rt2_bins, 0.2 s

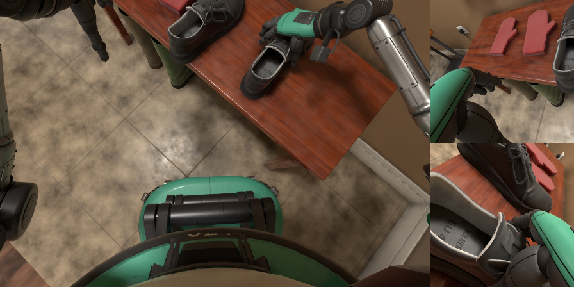R 571 -209 47, 1 0 -100, 66 76 1, 96, tips 15 -10 124, 21 104 125, 4 104 125, -13 105 122, -28 103 103. L 530 188 201, 0 0 -100, -100 0 0, 96, tips 15 12 123, 21 -106 124, 4 -106 125, -13 -107 122, -28 -104 102. Camera 238 -4 545, 16 -3 -99, -5 -100 2

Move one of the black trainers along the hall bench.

0 128 128 128 128 128 128 1 128 128 128 128 128 128 128 128 128 128 128 128 128 128 128 128 128 128 128 128 128 0 128 128 128 128 128 128 128 128 128 128 128 128 128 128 128
